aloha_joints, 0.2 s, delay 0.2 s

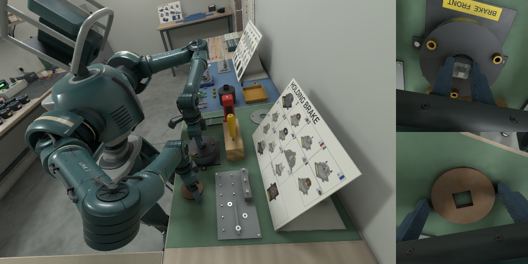R joints 96 37 -123 128 -105 64 -124, 313 -137 16, 0 0 -100, -60 80 0, 100. L joints 92 24 -105 119 -96 77 -78, 333 42 74, 1 0 -100, -11 99 0, 23. Torso joints 423. Base. Camera 526 -527 637, -24 73 -64, 97 14 -20
[1.603, 0.411, -1.824, 2.078, -1.670, 1.347, -1.354, 0.21, 1.671, 0.653, -2.150, 2.230, -1.837, 1.118, -2.170, 0.91, 0.423, 0.000, 0.000, 0.000]

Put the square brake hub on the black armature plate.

[1.602, 0.411, -1.826, 2.077, -1.672, 1.345, -1.354, 0.30, 1.666, 0.653, -2.152, 2.226, -1.843, 1.114, -2.171, 0.54, 0.423, 0.000, 0.000, 0.000]
